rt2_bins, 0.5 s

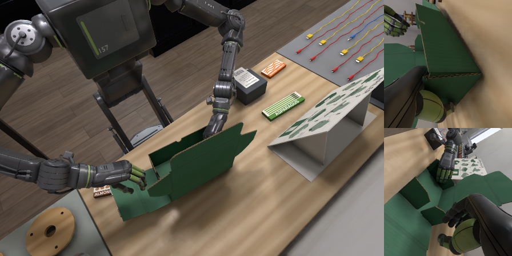R 455 -200 148, 38 16 -91, 2 98 18, 20, tips 15 29 125, 21 65 126, 4 64 125, -13 65 122, -27 67 109. L 476 121 33, 67 -6 -74, 0 100 -8, 5, tips 15 -39 123, 21 -58 125, 4 -59 124, -13 -61 121, -27 -59 110. Base. Camera 819 -171 807, -52 28 -81, 60 80 -10

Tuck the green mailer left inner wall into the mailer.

0 127 160 110 102 94 119 200 128 128 128 128 128 128 128 128 128 128 128 128 128 128 128 130 127 129 122 128 124 220 127 145 134 128 118 130 128 122 129 128 125 128 128 124 128 128 128 128
